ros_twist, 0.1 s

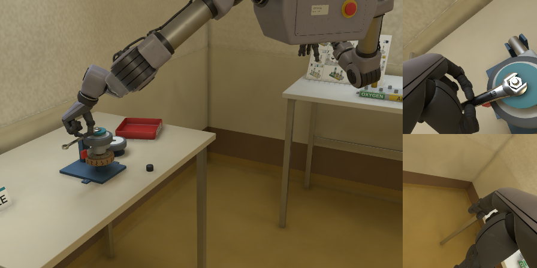R 522 -339 325, 0 0 -100, 100 0 0, 96, tips 15 -12 123, 26 105 124, 5 106 125, -16 106 122, -40 102 103. L 338 620 158, -15 -10 -98, -59 -79 17, 0, tips 15 -35 109, 22 -55 110, 5 -44 63, -12 -43 56, -28 -40 51. Base. Camera -1124 726 737, 87 -31 -37, -34 -94 0

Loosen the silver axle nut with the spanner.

right_twist: {linear: {x: 0.000, y: 0.000, z: 0.000}, angular: {x: 0.00, y: 0.00, z: 0.00}}
right_gripper: {position: 0.096}
right_thumb: {thumb_x: 0.000, thumb_y: 0.000, thumb_z: 0.000}
right_index: {index_x: 0.000, index_y: 0.000, index_z: 0.000}
right_middle: {middle_x: 0.000, middle_y: 0.000, middle_z: 0.000}
right_ring: {ring_x: 0.000, ring_y: 0.000, ring_z: 0.000}
right_little: {little_x: 0.000, little_y: 0.000, little_z: 0.000}
left_twist: {linear: {x: -0.028, y: -0.029, z: 0.001}, angular: {x: 0.03, y: 0.02, z: 0.50}}
left_gripper: {position: 0.000}
left_thumb: {thumb_x: 0.000, thumb_y: 0.000, thumb_z: 0.000}
left_index: {index_x: 0.000, index_y: 0.000, index_z: 0.000}
left_middle: {middle_x: 0.000, middle_y: 0.000, middle_z: 0.000}
left_ring: {ring_x: 0.000, ring_y: 0.000, ring_z: 0.000}
left_little: {little_x: 0.000, little_y: 0.000, little_z: 0.000}
cmd_vel: {linear: {x: 0.000, y: 0.000}, angular: {z: 0.00}}
